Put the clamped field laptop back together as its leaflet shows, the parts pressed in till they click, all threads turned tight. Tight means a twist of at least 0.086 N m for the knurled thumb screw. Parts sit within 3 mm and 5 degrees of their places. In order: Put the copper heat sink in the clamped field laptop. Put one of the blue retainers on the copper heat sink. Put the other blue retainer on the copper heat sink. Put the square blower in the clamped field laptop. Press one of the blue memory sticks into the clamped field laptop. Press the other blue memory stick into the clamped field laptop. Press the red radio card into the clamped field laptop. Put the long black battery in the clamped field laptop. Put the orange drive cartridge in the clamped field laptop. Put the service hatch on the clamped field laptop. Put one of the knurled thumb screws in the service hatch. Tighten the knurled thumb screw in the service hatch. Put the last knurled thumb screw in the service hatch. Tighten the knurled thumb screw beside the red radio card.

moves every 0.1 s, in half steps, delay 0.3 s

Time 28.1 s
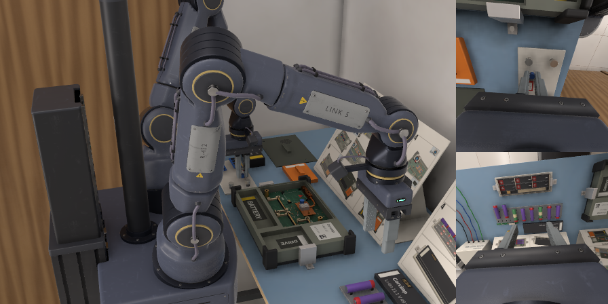C526 R563653462500600500476500597060e491564449 L506700618500600499403500478011e474568607

L568472414e525498480
L571484408
L571492408
L571496408498498499500
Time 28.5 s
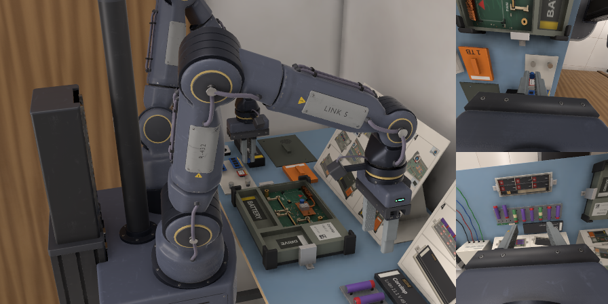C526 R562653462500600500476500597060e491565449 L514687607500600500403500478011e469565601

L572502406
L571506408
L567510413
L564518416
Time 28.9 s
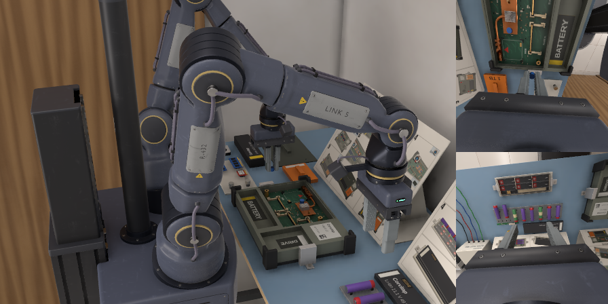C526 R563653462500600500476500597060e491565449 L529686587500600500403500477011e483566593

L552530434
L536540452
L519546474
L505540494
